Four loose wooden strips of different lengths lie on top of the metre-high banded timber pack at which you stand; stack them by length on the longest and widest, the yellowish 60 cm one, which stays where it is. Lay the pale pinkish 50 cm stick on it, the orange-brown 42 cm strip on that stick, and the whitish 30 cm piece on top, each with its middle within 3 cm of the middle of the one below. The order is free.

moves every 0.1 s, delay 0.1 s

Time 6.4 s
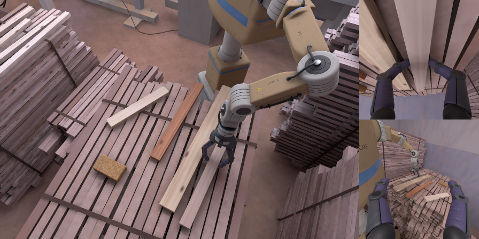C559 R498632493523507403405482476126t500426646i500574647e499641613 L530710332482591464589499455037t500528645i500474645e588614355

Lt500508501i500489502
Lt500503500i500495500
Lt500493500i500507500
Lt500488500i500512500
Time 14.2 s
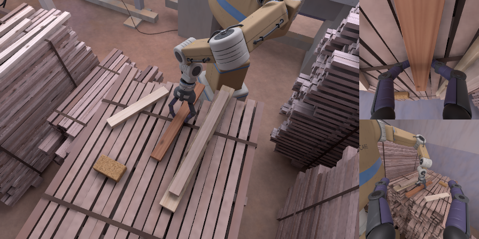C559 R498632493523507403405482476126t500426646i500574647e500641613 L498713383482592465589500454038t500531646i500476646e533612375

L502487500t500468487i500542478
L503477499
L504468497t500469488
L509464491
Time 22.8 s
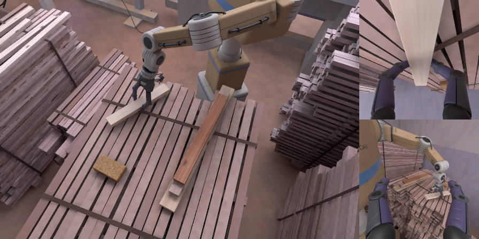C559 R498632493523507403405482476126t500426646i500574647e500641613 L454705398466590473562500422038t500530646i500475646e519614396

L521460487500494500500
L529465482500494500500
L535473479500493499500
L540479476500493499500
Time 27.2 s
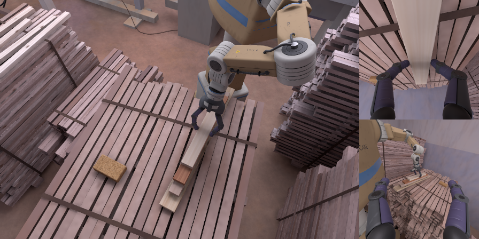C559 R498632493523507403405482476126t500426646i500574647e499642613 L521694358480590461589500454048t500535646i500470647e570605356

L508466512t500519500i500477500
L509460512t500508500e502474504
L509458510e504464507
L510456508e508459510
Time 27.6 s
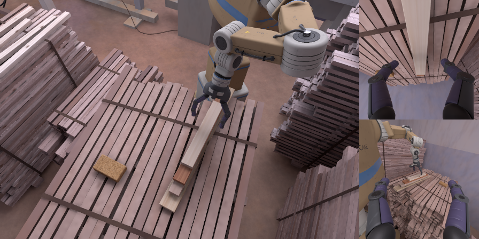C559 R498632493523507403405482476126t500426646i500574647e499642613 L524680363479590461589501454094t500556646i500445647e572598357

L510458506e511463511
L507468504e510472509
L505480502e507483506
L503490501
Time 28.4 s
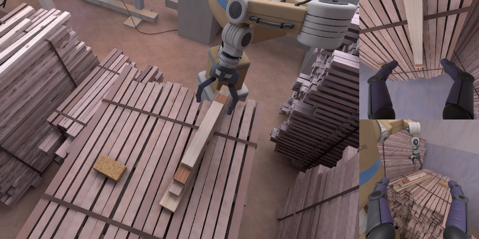C559 R498632493523507403405482476126t500426646i500574647e499642613 L527664365480590461589500454095t500556646i500445647e578582361

hold
hold
hold
hold
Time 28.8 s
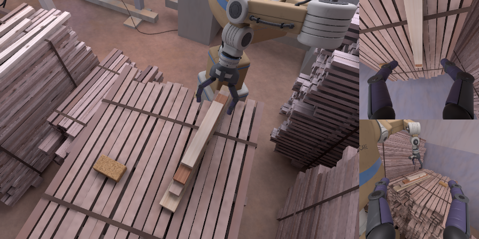C559 R498632493523507403405482476126t500426646i500574647e499642613 L527664365480590461589500454095t500556646i500445647e578582362

hold
hold
hold
hold
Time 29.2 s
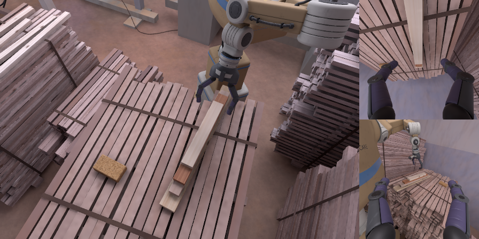C559 R498632493523507403405482476126t500426646i500574647e499642613 L527664365480590461589500454095t500556646i500445647e578582361

done
